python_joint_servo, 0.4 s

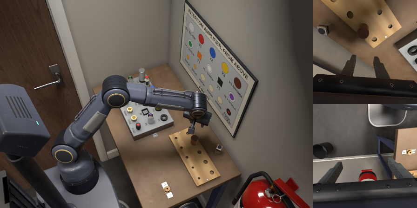R joints -19 -7 -18 108 -22 80 4, 329 -301 222, 1 0 -100, -3 100 0, 110. L joints -24 47 -13 68 -26 65 66, 613 132 128, 20 18 -96, -67 75 0, 42. Torso joints 496. Camera 166 -464 1224, 23 56 -80, 92 -39 0
right.servo_j([-0.339, -0.127, -0.318, 1.879, -0.392, 1.399, 0.066])
right.gripper.move(0.110)
left.servo_j([-0.420, 0.815, -0.219, 1.179, -0.457, 1.132, 1.156])
left.gripper.move(0.042)
torso.move(0.496)

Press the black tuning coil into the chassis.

left.servo_j([-0.522, 1.075, -0.243, 0.908, -0.499, 1.160, 1.258])
